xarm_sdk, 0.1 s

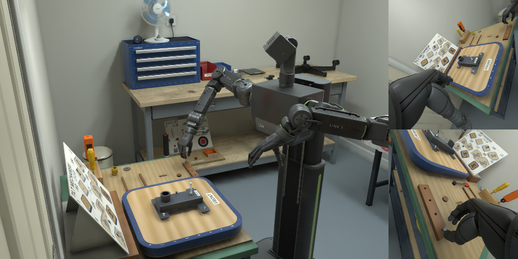R 295 -415 70, 0 0 -100, 97 26 0, 20, tips 13 23 105, 20 55 105, 6 56 105, -8 33 56, -18 33 50. L 431 251 330, 0 0 -100, -71 70 0, 81, tips 13 10 103, 18 -89 104, 3 -90 105, -11 -90 102, -24 -88 86. Base. Camera 1275 1001 890, -55 -75 -36, -81 59 -1
right.set_servo_cartesian([295.5, -415.0, 69.9, 180.0, -0.1, 105.1])
right.set_gripper_position(210)
right.move_thumb(12.7, 23.0, 104.6)
right.move_index(19.9, 55.4, 105.0)
right.move_middle(5.7, 55.7, 105.5)
right.move_ring(-7.9, 33.4, 55.5)
right.move_little(-18.3, 33.0, 50.1)
left.set_servo_cartesian([430.6, 250.6, 330.5, 179.7, -0.1, -134.6])
left.set_gripper_position(850)
left.move_thumb(12.6, 10.3, 103.3)
left.move_index(17.7, -89.1, 104.2)
left.move_middle(3.3, -89.6, 105.2)
left.move_ring(-10.5, -90.1, 102.1)
left.move_little(-23.6, -87.9, 85.7)
base.move(0.0, 0.0, 0.0)

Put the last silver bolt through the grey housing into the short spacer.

right.set_servo_cartesian([296.5, -413.9, 69.3, 180.0, -0.1, 105.1])
right.set_gripper_position(207)
right.move_thumb(12.8, 22.9, 104.6)
right.move_index(19.9, 54.7, 105.0)
right.move_little(-18.2, 33.0, 50.2)
left.set_servo_cartesian([430.7, 250.6, 330.5, 179.8, -0.1, -134.6])
base.move(0.0, -0.1, 0.0)
